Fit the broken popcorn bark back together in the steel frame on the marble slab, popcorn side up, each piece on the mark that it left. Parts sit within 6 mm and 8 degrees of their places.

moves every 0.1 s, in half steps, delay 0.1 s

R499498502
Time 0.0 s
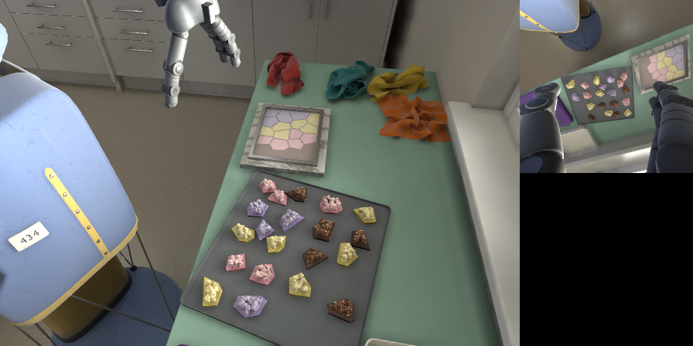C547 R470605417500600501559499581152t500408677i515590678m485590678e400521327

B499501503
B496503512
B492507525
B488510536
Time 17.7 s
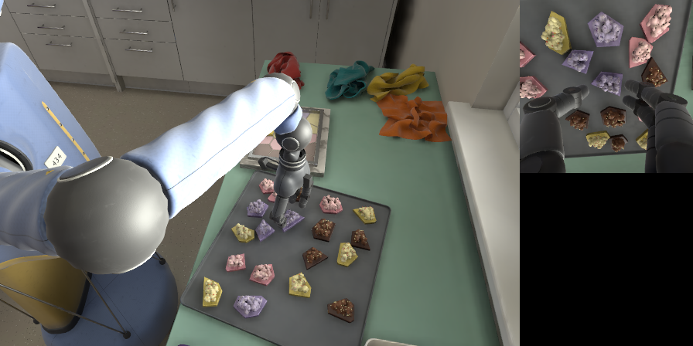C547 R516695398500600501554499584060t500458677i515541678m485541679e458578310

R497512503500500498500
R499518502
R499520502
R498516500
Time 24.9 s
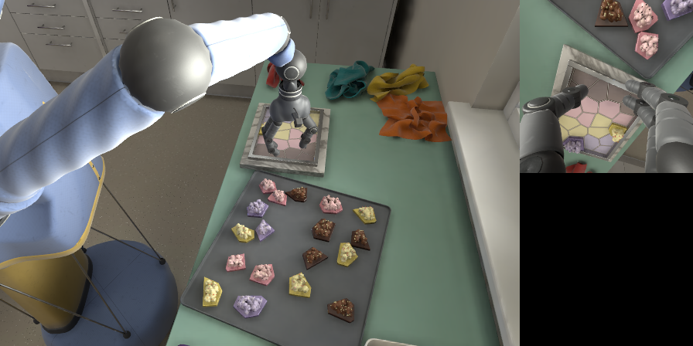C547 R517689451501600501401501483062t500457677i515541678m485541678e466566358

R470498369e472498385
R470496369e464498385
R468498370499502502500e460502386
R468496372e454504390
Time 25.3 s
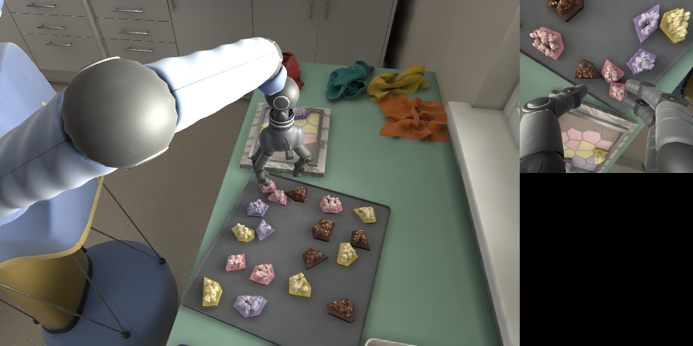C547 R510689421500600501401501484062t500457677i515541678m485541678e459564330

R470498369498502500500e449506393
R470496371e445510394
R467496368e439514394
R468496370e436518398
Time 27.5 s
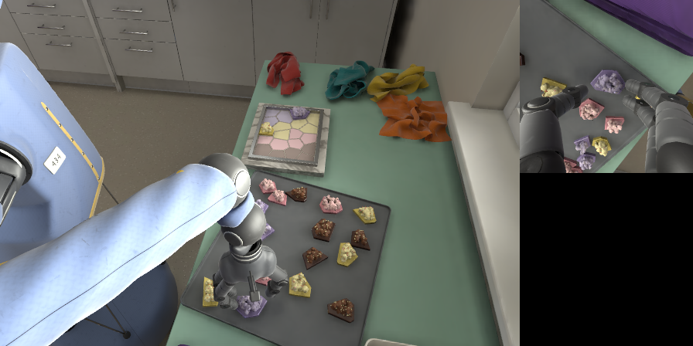C547 R491696342500600501401500487062t500457677i515541678m485541678e419581266

hold
hold
R498504500
R498512500
R498516500
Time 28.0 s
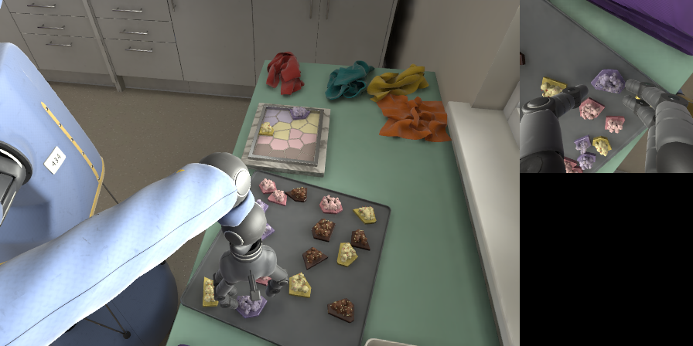C547 R491697343500600501401500487062t500457677i515541678m485541678e419581266

R497518503
R497514503
R499508502t500505500i500496500m500495500
R498502500t500512500i500488500m500488500
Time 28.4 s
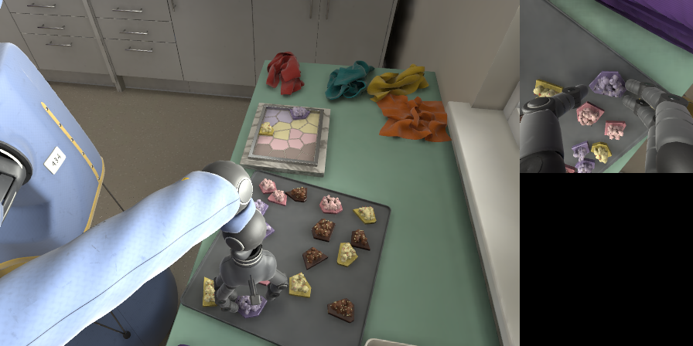C547 R491701342500600500401500487062t500457677i515541678m485541678e421583266

R498500500t500513500i500488500m500487500
Rt500501499i500500499m500499499
Rt500504498i500499499m500498498
Rt500507497i500497498m500496498
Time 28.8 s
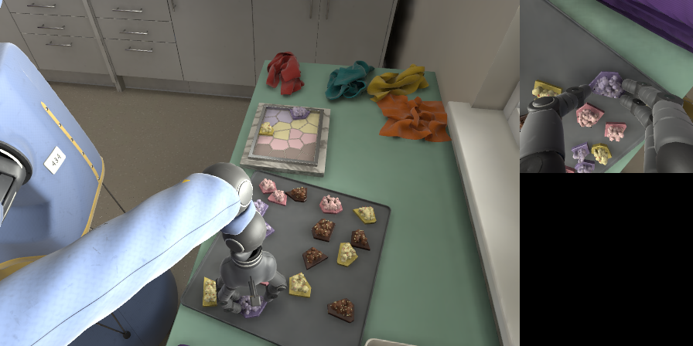C547 R491702342500600501401500487051t500462678i515536679m485536679e421583266

R499496502t500508498i500495499m500494499
R497490503t500508498i500494499m500493499
R497482503
R499462504500502500500
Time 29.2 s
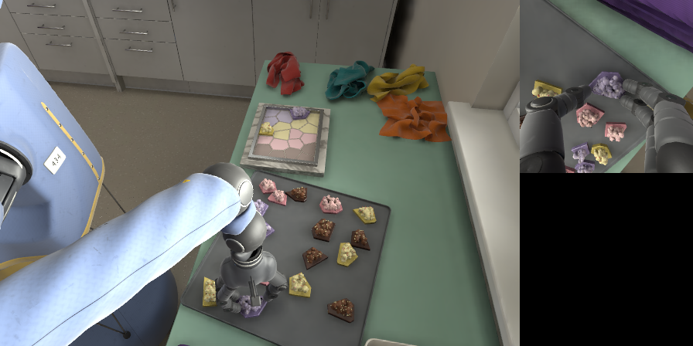C547 R491701342500600501401500487051t500463676i515537678m485536678e421583266

R501444512500504500500e489476507
R501436531500506500500e499464521
R505440552500512500500e515462535
R511458580500518500500e538464553
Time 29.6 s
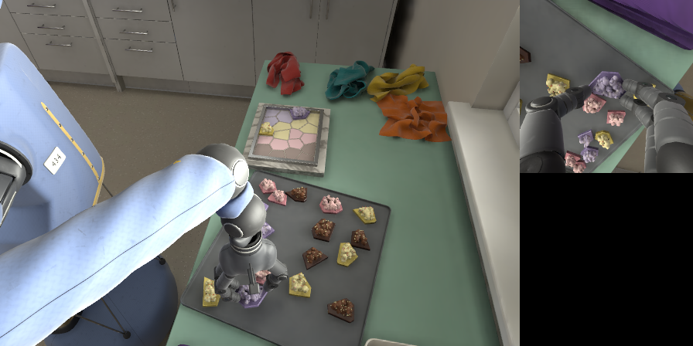C547 R491691346500600501401500489051t500463676i515536678m485536678e419578268

R515478603500524500500e558470568
R519490621500528500500e572476581
R518496630500530500500e575480589
R517498636502532500500e575484595
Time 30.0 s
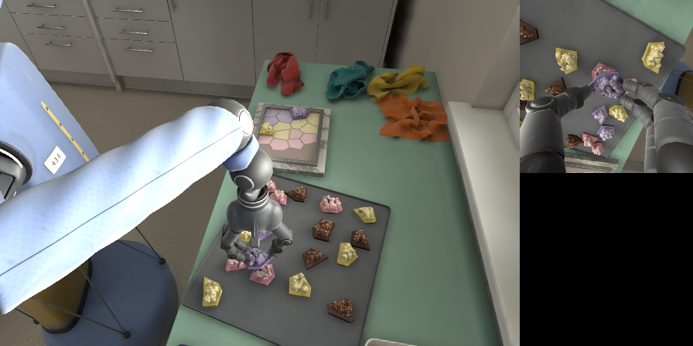C547 R495685367500600500400500507051t500463676i515536678m485536678e431569284

R519498637502532500500e571490598
R518498633502532500500e568498599
R519498637502532500500e564500602
R519498637502532500500e561504604
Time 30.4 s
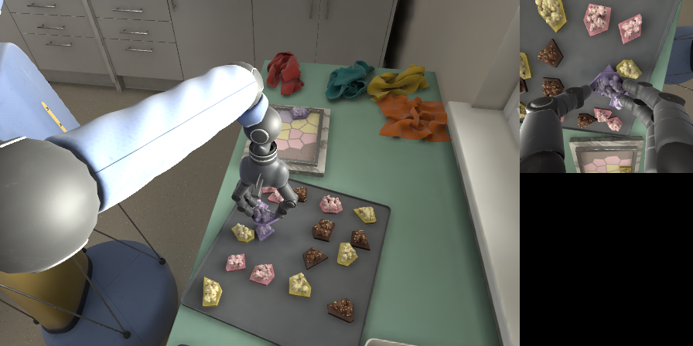C547 R500685396500600500405500531051t500463676i515536678m485536678e448565307

R519498635502532500500e557508605
R519498635501532498500e551510607
R518498633501532498500e548514610
R519496637502532500500e542518613
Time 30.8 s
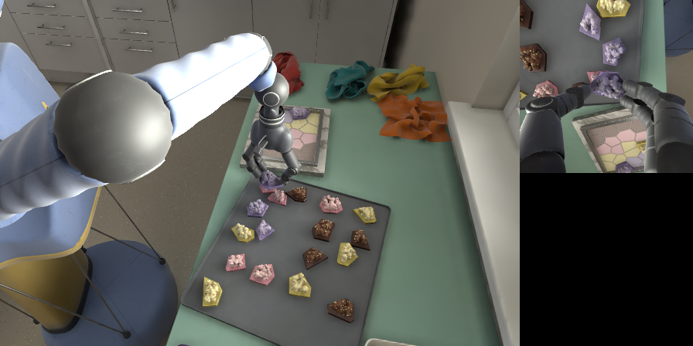C547 R506685426500600500416500554051t500463676i515536678m485536678e460565333

R521498635502532500500e536520615
R520500633501532498500e531522616
R519496637501532498500e526524621
R518498633501532498500e519528621
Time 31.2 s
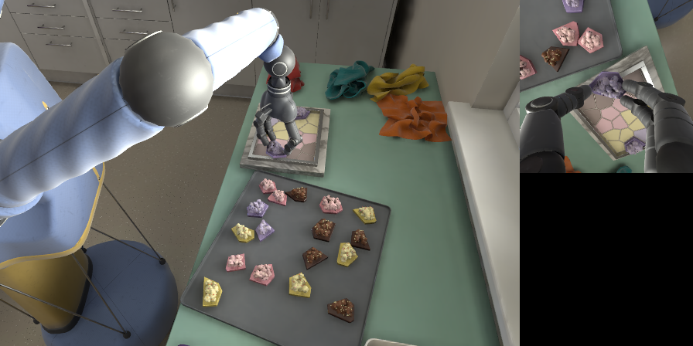C547 R511685456500600500432500573051t500463676i515536678m485536678e469568360

R519498635501532498500e512530625
R520498631501530498500e506532626
R519498627501530498500e498530626
R514500608501526498500e481508614
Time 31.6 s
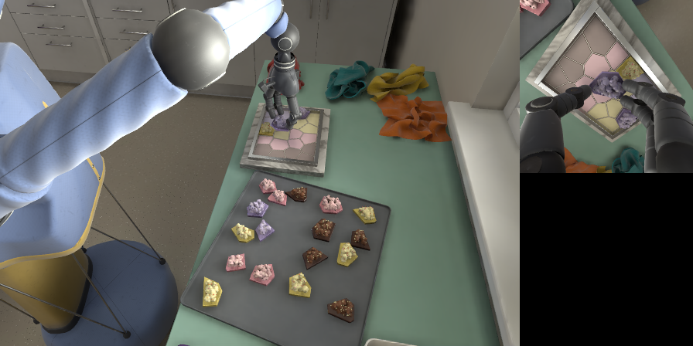C547 R516685486499600500452500588051t500463676i515536678m485536678e471574389

R511502588501520498500e479508598
R509506560501514498500e493520564
R506516533501508498500
R505520511
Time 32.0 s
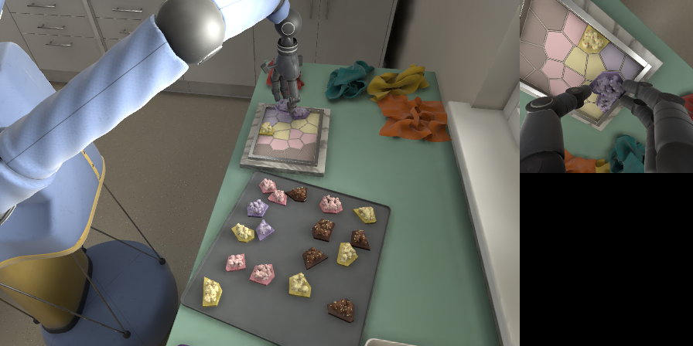C547 R519686506500600500467500594051t500463676i515536678m485536678e468577410

R500520502
R498514500
R498508500
hold
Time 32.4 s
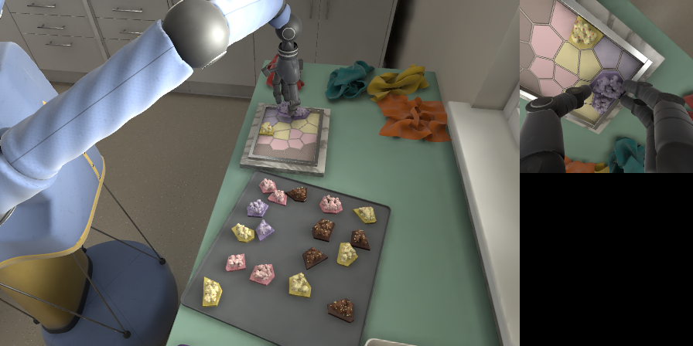C547 R520691508500600500468500595051t500463676i515536678m485536678e469580412

hold
hold
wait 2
R496498499
hold
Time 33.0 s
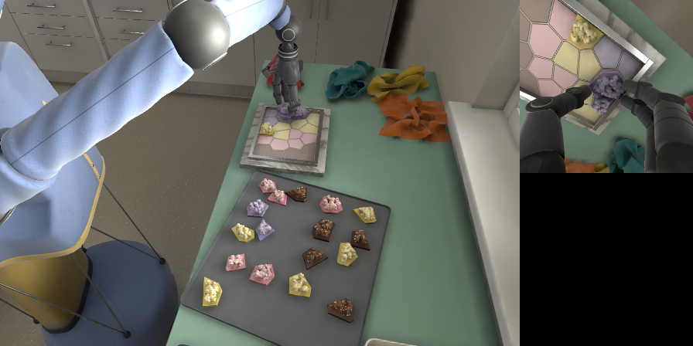C547 R520692508500600500468500595051t500463676i515536678m485536678e469580411

hold
hold
R500504500
R500510500500498502500
R499514502
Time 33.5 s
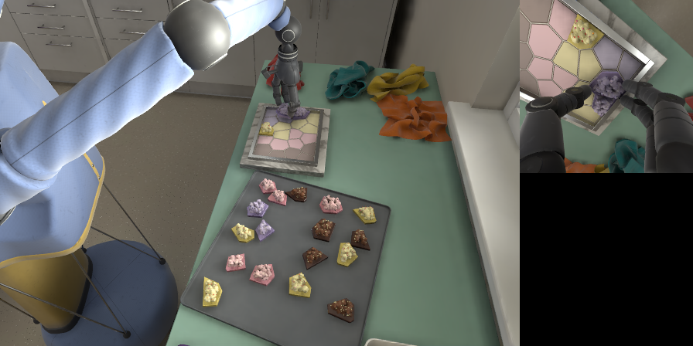C547 R520693507500600500467500595051t500463676i515536678m485536678e470580411

R499516502
R498512500
R498508500t500506499i500496499m500495499
Rt500502500i500498500m500498500
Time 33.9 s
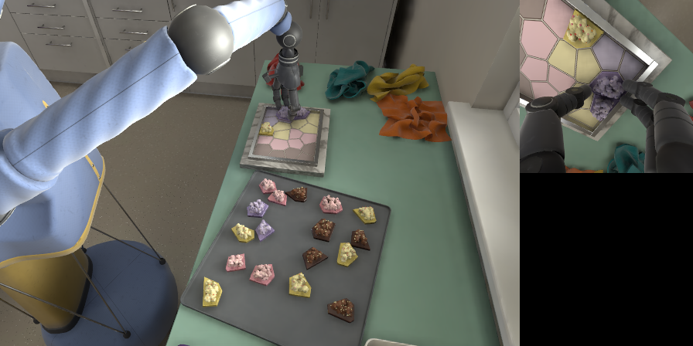C547 R520696508499600501467499594051t500463676i515536678m485536678e471583411

R496496501t500499500i500501500m500501500
R498488499t500499500i500502500m500502500
R498482499
R498470499498498500500
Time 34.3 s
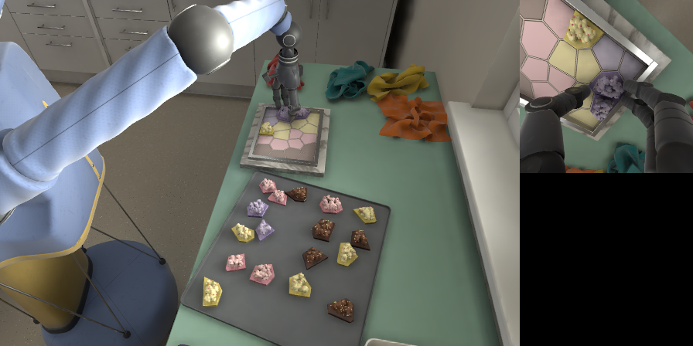C547 R520695507500600501467499594054t500462677i515538678m485538678e471583411

R500462492498496500500i500499500
R500468475500492500500i500499500e493478481
R501482454500488500500t500499500e501480461
R505492429500480500500e507480438
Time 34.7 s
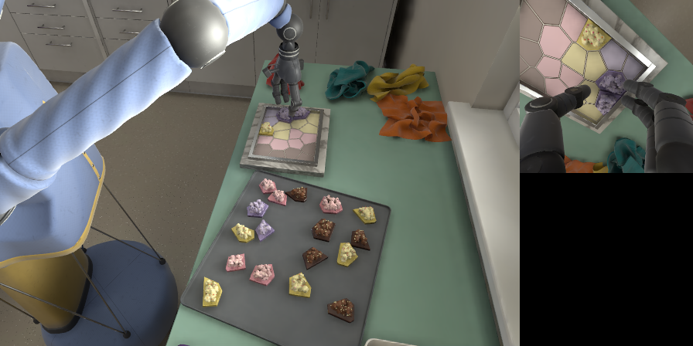C547 R520689504499600500462500593054t500462677i515538678m485538678e469578409

R508496405500474500500e510480417
R509498385500468500500e509478401
R511496376500464500500e501474395
R511496370500462500500e496474394
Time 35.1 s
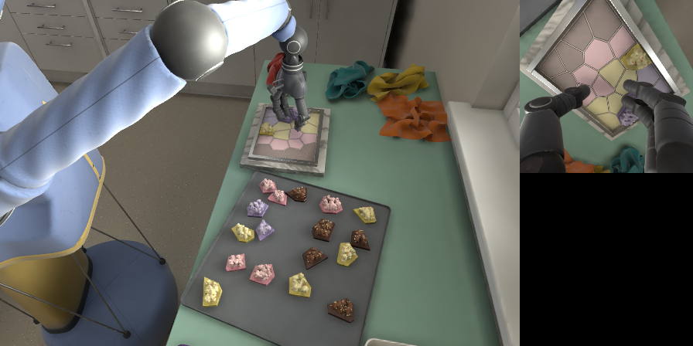C547 R522689481500600500443500582055t500461677i515538678m485538678e470572391

R510498372500462502500e494478399
R509496370499462502500e488478400
R510496372498464500500e483480405
R510496372498464500500e479482408
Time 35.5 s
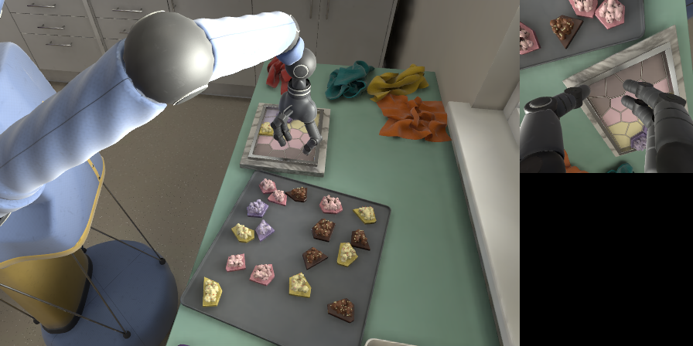C547 R524689452500600501421499562055t500461677i515538678m485538678e467566366

R510496372498462500500e486500401
R510496374500462500500e490516393
R511500370498462500500e493532386
R511498370498464500500e487526396
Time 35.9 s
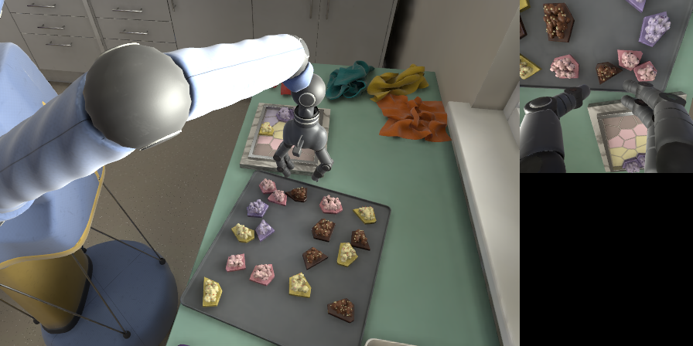C547 R526689423500600501407500537055t500461677i515538678m485538678e463565342

R510498372498464500500e481524400
R510494374498462499500e478528402
R510498374498462499500e471518415
R509500385498466500500e467506434
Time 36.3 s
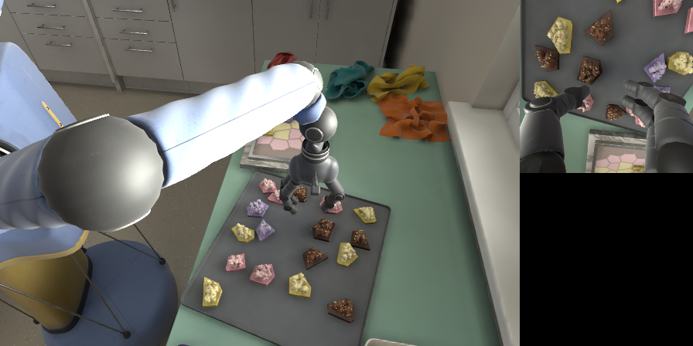C547 R528689394500600501400500508055t500461677i515538678m485538678e457570318

R507502402498472500500
R505512427498478500500e489526453
R504520448498484500500e502540458
R503526470498492499500e508536473
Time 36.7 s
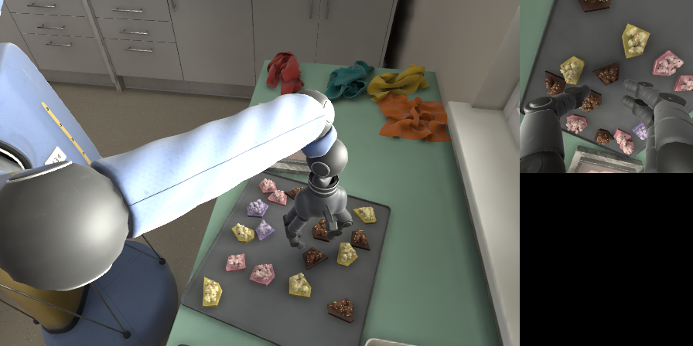C547 R529691373500600501401500488055t500461677i515538678m485538678e451573304

R501522489
R498514499498498500500
R496504501
hold
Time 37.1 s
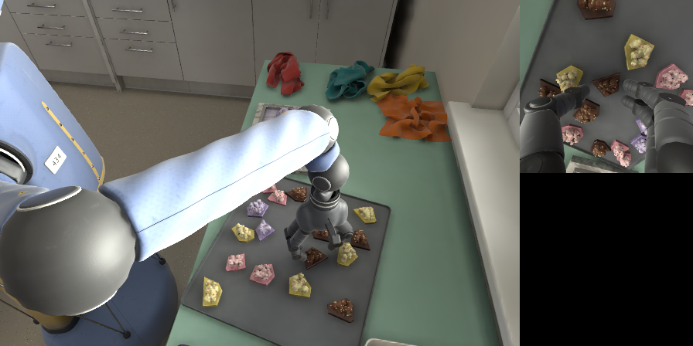C547 R530696370500600501401500485055t500461677i515538678m485538678e452578300

R498498500
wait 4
R499496502
R499496504
hold
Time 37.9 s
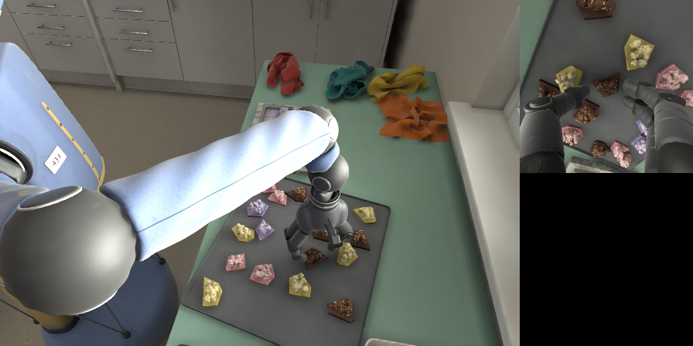C547 R530696370500600500401500485055t500461677i515538678m485538678e452578300

hold
hold
R498502500
R498510500501500498500
R499516502
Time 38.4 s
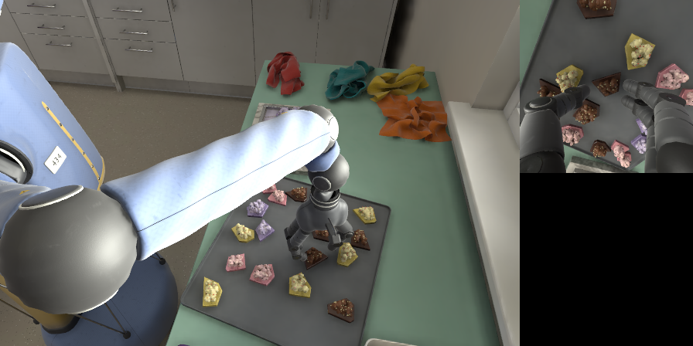C547 R530697371500600500401500485055t500461677i515538678m485538678e452578300

R499518502
R499516502
R499510502t500504500i500496500m500496500
R499504502t500512500i500488500m500488500
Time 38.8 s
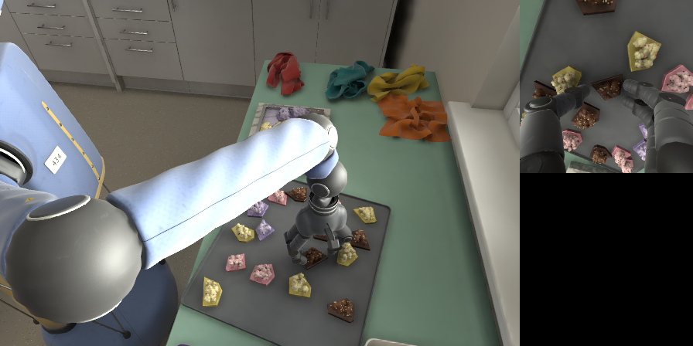C547 R530701371501600501401501485055t500461677i515538678m485538678e453580299

Rt500512500i500488500m500488500
Rt500504500i500498500m500497500
R498496500t500502499i500499499m500499499
Rt500505497i500497498m500497498
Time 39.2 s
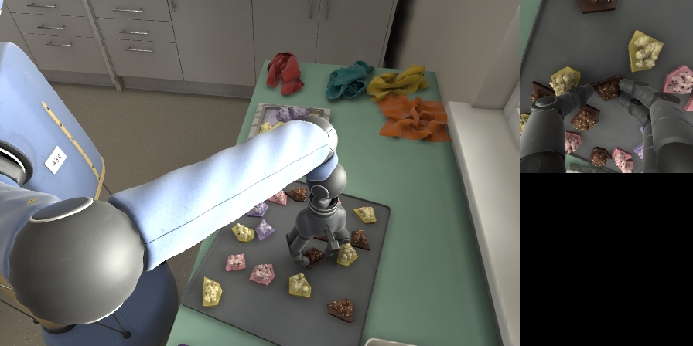C547 R530702371501600501401501485042t500467677i515532679m485532679e453581299

Rt500507497i500494498m500495498
R499490502t500507498
R497482503t500508499i500494499m500494499
R495462505
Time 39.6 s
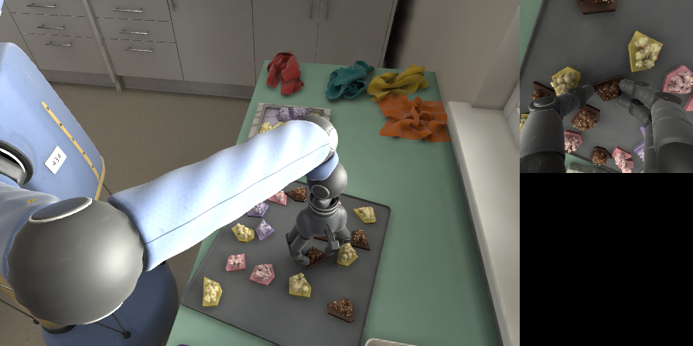C547 R530701371501600501401501485041t500468676i515531678m485531678e453581299

R495446512500502500500e493476512
R493438529498508500500
R488438550498512500500
R480458577500518500500
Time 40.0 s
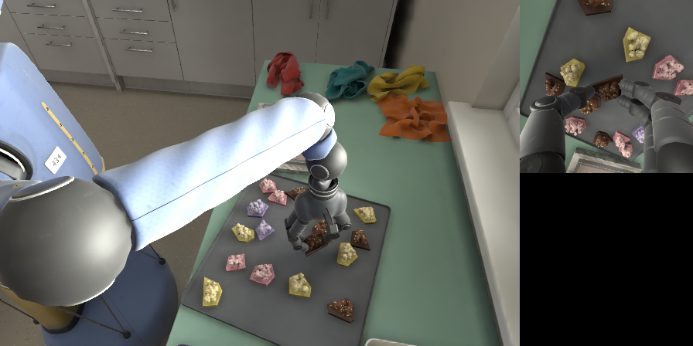C547 R529690375501600501401501489041t500468677i515531678m485531678e451575301

R473478599500522500500e525490552
R471490616500526500500e533492568
R468494627500530500500e539500575
R466498630500530500500e542506578
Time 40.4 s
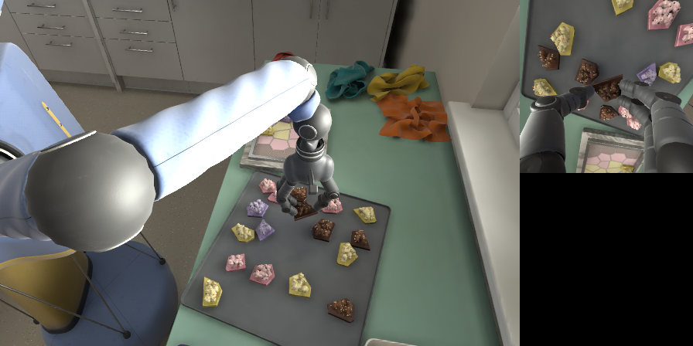C547 R524685398501600500400501507041t500468677i515531678m485531678e456571313

R467498632500530500500e541506583
R465498632502530501500e538508587
R466498630502530501500e534510588
R468498627502530500500e531510593
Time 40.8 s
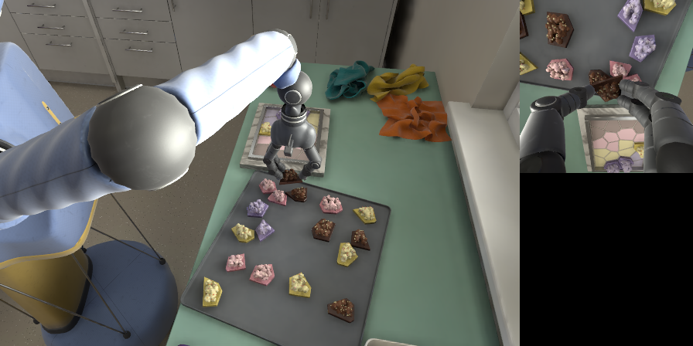C547 R517685427501600500405501531041t500468677i515531678m485531678e464571332

R469498623502528500500e515486601
R472498606502524500500e504482592
R475498584502518500500e509500568
R485510557502512500500
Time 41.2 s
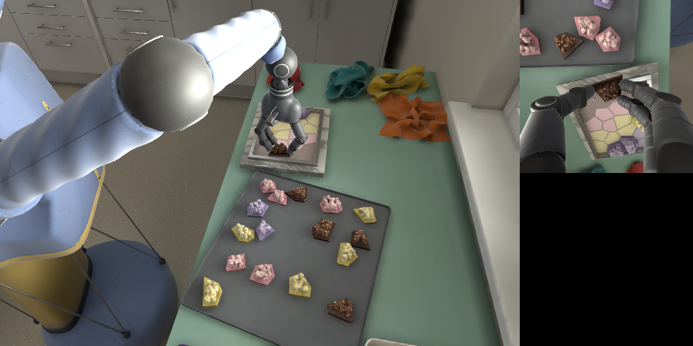C547 R512685452501600499413501549041t500468677i515531678m485531678e468569354

R492518535502508500500
R494522516
R495520505
R497516503
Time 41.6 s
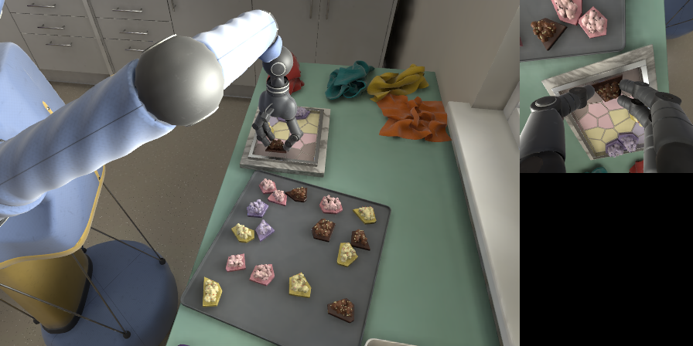C547 R510690459501600500416501554041t500468677i515531678m485531678e471572361

R499508502
hold
hold
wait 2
R498498500
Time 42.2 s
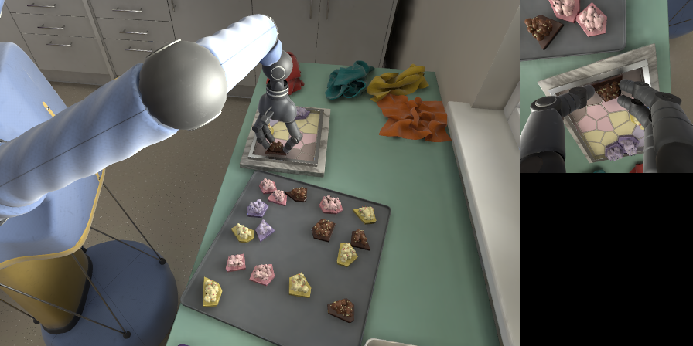C547 R510692459501600500415500553041t500468677i515531678m485531678e472573361

hold
R498498500
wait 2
R499504504498504500500
R498510507496506501500
R497516505496504501500
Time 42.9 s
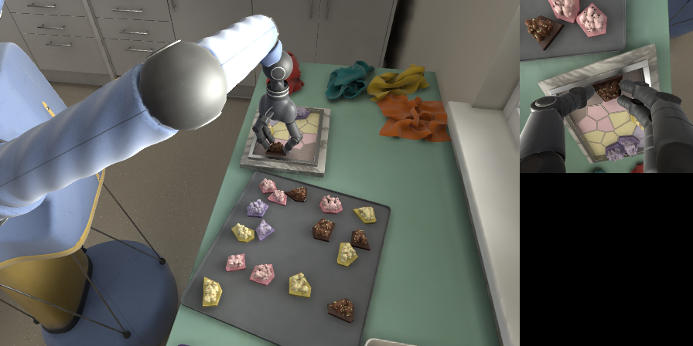C547 R510692459501600500416500554041t500468677i515531678m485531678e472574362

R499518502
R498514500
R498508500t500506498i500495499m500496499
Rt500502500i500498500m500499500
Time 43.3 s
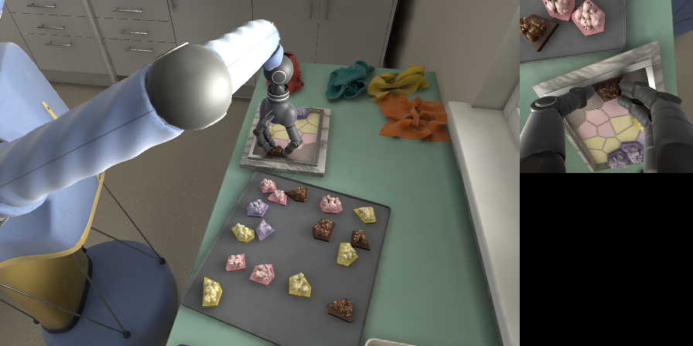C547 R510696459500600498417501556041t500468677i515531678m485531678e473576363

R497496503t500499500i500501500m500501500
R497490503t500498500i500502500m500502500
R498482500t500498500i500502500m500502500
R498468499e489482499
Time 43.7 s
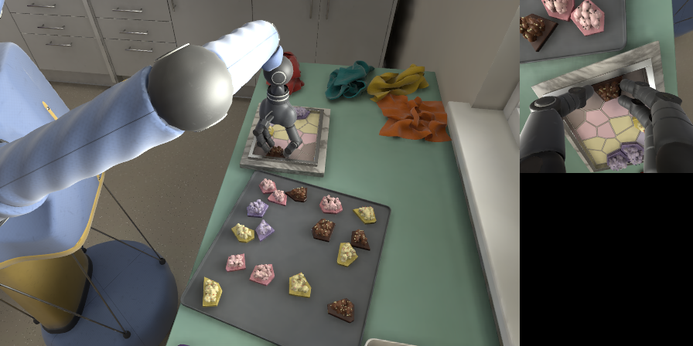C547 R510696459500600498417501556044t500467677i515533678m485533678e473576363

R496458493t500502500i500497500m500497500
R494466475500502500500t500504499m500497499
R490482453500504500500t500502500m500497500
R488494425500506500500t500503500
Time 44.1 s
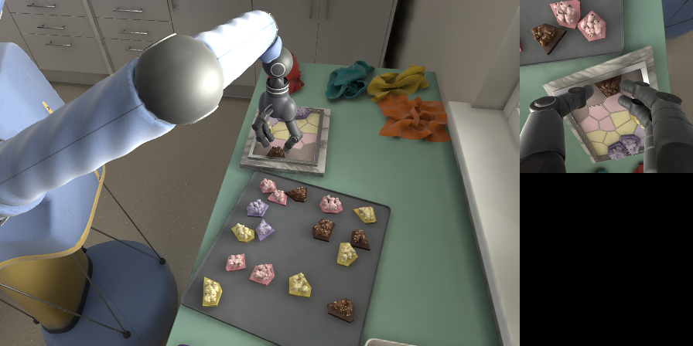C547 R510689457500600499417501556042t500468677i515531678m485532678e470572360

R484496401500508500500t500499500e485500405
R481498383500510500500t500499500e477500388
R477496374500512500500t500499500e470504380
R477498372500512502500e464508379
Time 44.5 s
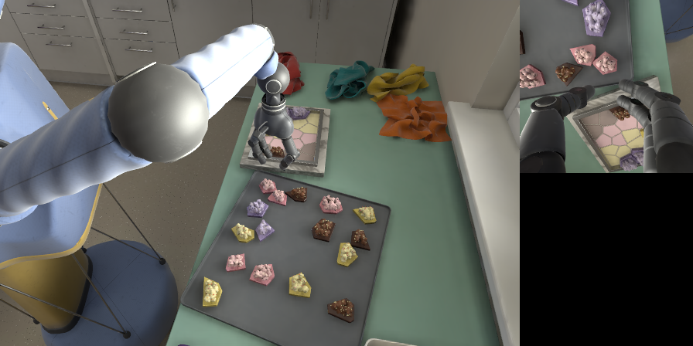C547 R506689435501600499421501561040t500468677i515530678m485530678e466571339

R479498373500510502500e459510382
R481500383500510500500e459514391
R482504395498510500500e462518406
R486512419498506500500e471520431
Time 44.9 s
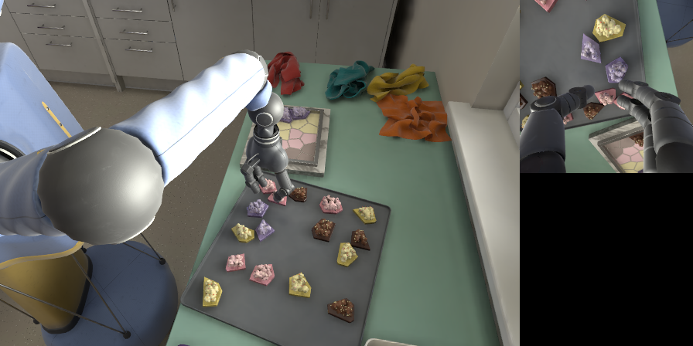C547 R501689407501600501426500568040t500468677i515530678m485530678e456573312

R490520445498504500500e482520453
R492524469
R497522486
R497514497
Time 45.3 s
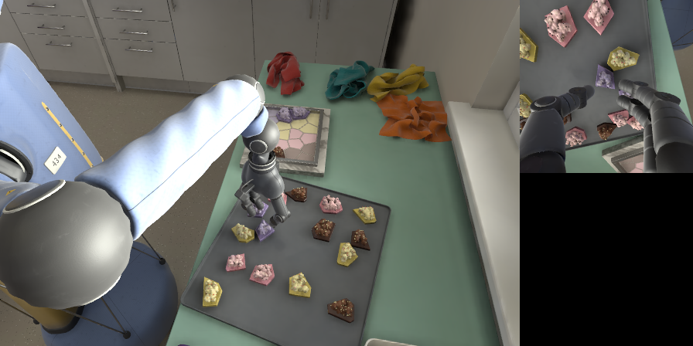C547 R499693394500600501429500570040t500468677i515530678m485530678e451577301

R498506500
R499500502500502500500
hold
R498496500500500500500
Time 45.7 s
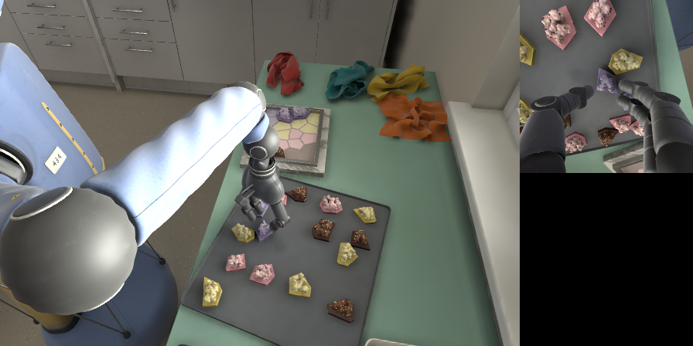C547 R499696393500600500429500571040t500468677i515530678m485530678e452578300

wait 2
R497498503
hold
R497504503
R497510503500498500500
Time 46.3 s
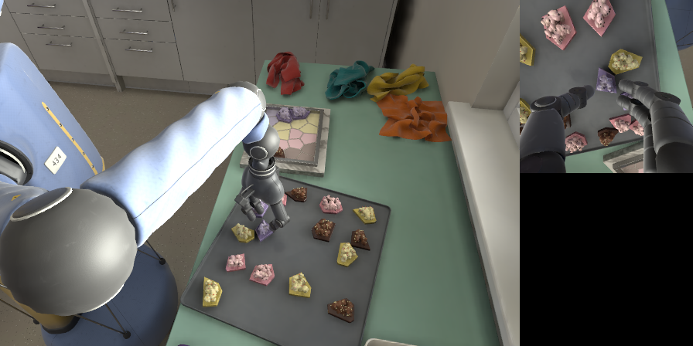C547 R499696393500600500429500571040t500468677i515530678m485530678e452578300

R496516501
R498520500
R499516502
R499510502t500504500i500496500m500496500
